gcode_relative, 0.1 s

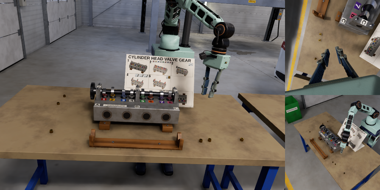R 628 98 1005, 4 -7 -100, -82 -58 1, 27. Base. Camera 1587 -289 1387, -92 8 -39, 5 100 7

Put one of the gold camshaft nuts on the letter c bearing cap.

G91 G1 X9.4 Y19.3 Z-13.2 A-0.4 B-0.5 C5.2 S27.3
